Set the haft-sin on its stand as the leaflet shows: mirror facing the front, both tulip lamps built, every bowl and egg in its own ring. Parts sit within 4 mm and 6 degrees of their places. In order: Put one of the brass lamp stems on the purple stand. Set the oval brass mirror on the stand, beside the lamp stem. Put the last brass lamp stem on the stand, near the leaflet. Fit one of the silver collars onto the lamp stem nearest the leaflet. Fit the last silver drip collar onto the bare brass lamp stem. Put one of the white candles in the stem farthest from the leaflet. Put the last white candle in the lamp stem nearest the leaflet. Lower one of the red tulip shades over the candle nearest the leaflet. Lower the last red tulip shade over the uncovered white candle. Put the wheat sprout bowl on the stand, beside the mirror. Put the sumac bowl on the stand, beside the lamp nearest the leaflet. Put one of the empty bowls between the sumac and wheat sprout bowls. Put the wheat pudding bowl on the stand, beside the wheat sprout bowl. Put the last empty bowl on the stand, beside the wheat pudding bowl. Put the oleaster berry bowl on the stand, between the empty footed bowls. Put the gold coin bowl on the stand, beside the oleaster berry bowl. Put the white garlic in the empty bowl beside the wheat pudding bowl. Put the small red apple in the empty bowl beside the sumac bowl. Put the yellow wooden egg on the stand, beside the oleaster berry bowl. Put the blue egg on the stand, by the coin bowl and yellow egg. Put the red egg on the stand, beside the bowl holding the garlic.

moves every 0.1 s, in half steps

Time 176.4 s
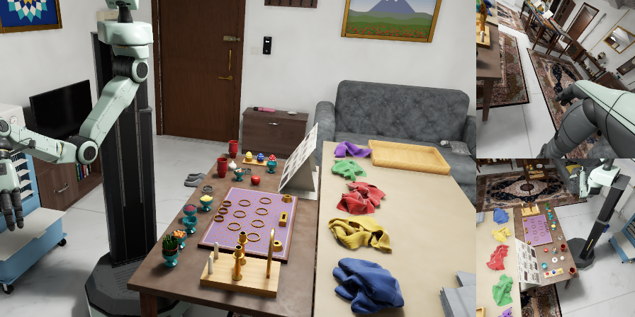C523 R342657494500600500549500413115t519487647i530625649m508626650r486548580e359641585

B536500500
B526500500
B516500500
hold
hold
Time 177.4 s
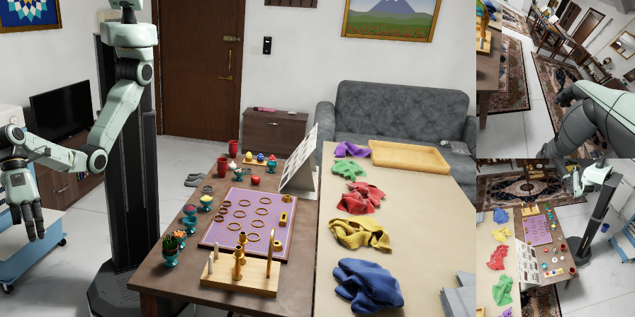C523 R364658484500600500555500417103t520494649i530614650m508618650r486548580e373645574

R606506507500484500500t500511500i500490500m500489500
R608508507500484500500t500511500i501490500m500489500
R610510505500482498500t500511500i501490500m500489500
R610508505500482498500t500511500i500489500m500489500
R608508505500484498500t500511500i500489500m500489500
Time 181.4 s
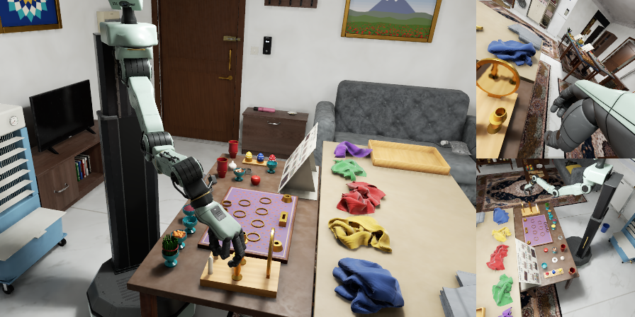C523 R501668468500600500581500441042t520526649i531586650m508587650r486548580e438623559

R497510490498506500500
hold
hold
hold
B504500500
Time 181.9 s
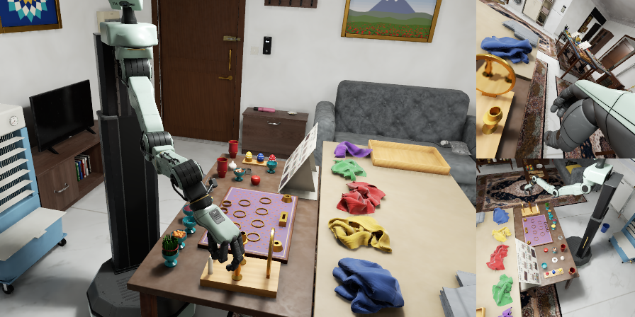C523 R501669466500600500578500438042t520526649i531586650m508587650r486548580e438623559

B514500500
R500502498 B527500500
B538500500
B546500500
B549500500
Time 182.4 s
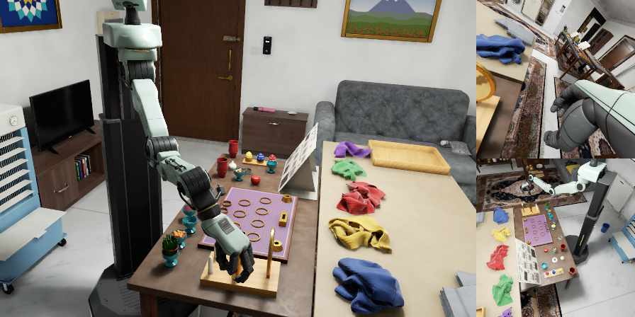C523 R508670452500600499579500438042t520526649i531586650m508587650r486548580e446623545

B547500500
B540500500
B529500500
B517500500
hold
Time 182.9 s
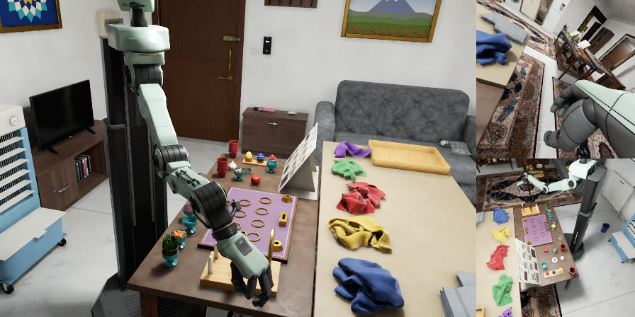C523 R518670435500600500579500438042t520526649i531586650m508587650r486548580e456623528

hold
hold
hold
hold
hold
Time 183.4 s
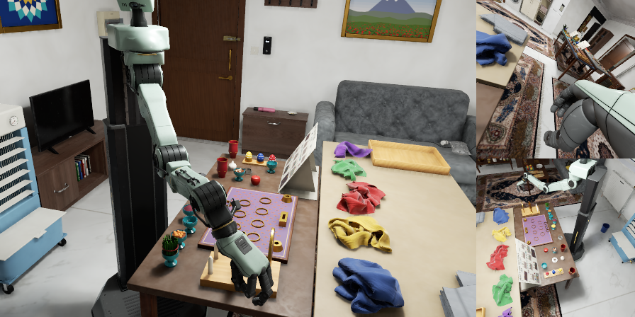C523 R518670435500600499579500438042t520526649i531586650m508587650r486548580e455623528

hold
hold
B504500500
B515500500
B528500500
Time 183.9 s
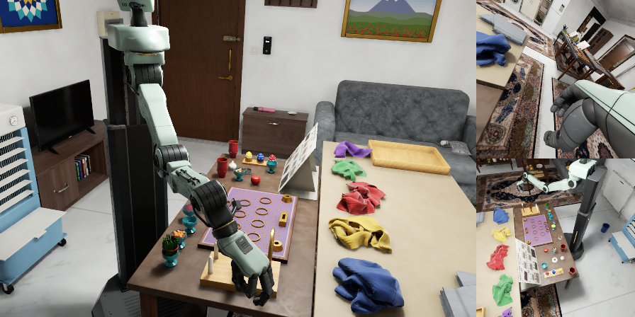C523 R519669434500600499579499438042t520526649i531586650m508587650r486548580e457623526

B536500501
B536500501
B527500500
hold
hold
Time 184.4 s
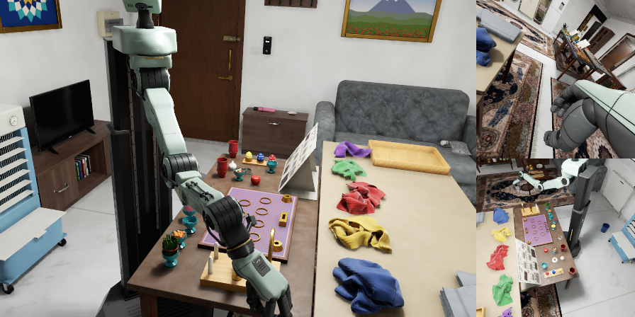C523 R527671419500600500579500438042t520526649i531586650m508587650r486548580e464623513

hold
hold
hold
R501504492502506498500
R495498492503514494500
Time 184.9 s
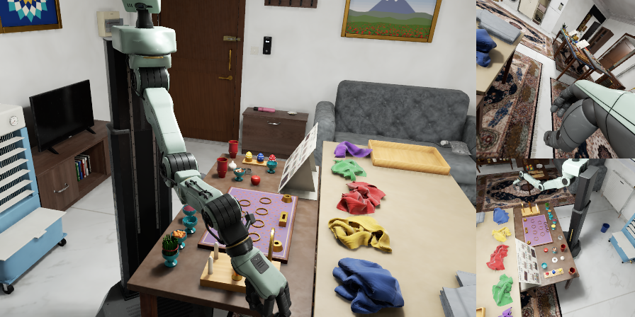C523 R527670420500600500577500437042t520526649i531586650m508587650r486548580e464623513

R491496487503524492500
R492500481503532490500
R494504475503534488500
R494504475505534488500
R492502477505534490500
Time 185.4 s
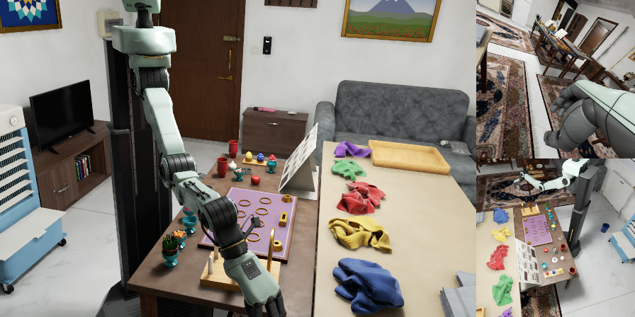C523 R525670414511599502556496417042t520526649i531586650m508587650r486548580e463624514

R490500477503534490500
R492500477503536488500
R492502477503536488500
R492502477505534490500
R492502479505534490500
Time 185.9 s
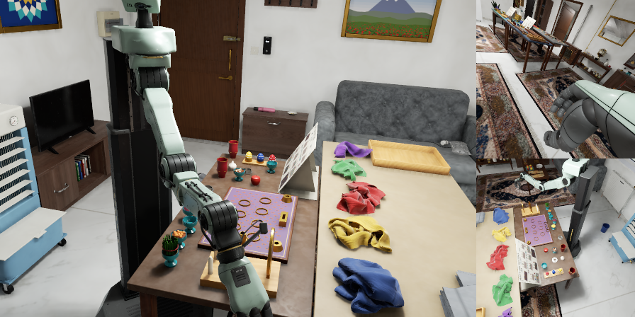C523 R523670408522598502525496403042t520526649i531586650m508587650r486548580e463624513

R492502479503536488500
R492506479503536488500
R492510479503534490500
R494514479503530492500
R495520486503522494500
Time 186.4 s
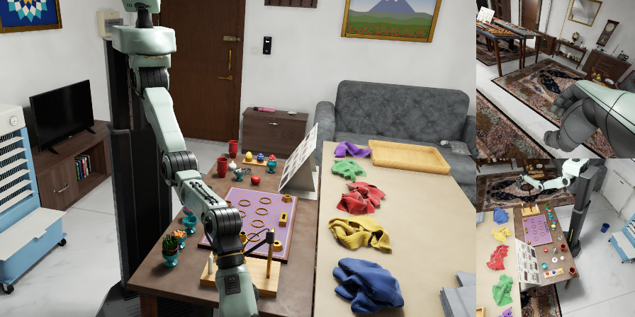C523 R521672402531595497494499400042t520526649i531586650m508587650r486548580e465621512

R497522492502514496500
R498516498
hold
R500500500498500500500
hold
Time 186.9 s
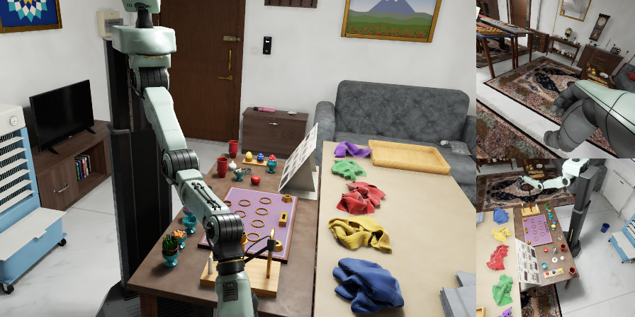C523 R521676401534594495485500401042t520526649i531586650m508587650r486548580e465620512

R500500504
R500498520500496502500
R499498540500490504500
R495494556499486506500
R494494566499484508500
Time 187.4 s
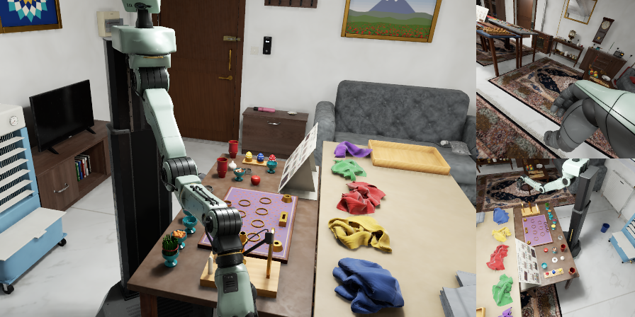C523 R520675408531595496492499400042t520526649i531586650m508587650r486548580e463631518

R494494570499482508500
R495494578499480508500
R494494588499478510500
R492492598499476512500
R493490606499474512500
